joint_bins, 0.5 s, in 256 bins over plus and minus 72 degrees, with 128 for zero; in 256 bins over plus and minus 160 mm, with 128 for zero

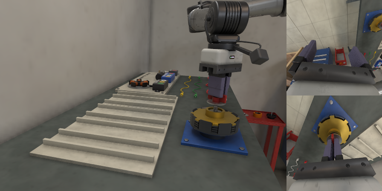R joints 67 62 -76 102 78 -85 -33, 500 -364 126, 1 0 -100, 95 -30 0, 5. L joints 98 10 -82 98 100 -98 89, 446 -50 341, 0 0 -100, 0 -100 0, 94. Torso joints 306. Base. Camera 1004 -195 249, -75 -61 -27, -64 77 2

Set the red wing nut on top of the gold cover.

126 127 127 127 126 131 128 0 128 128 128 128 128 128 128 255 128 128 128 128
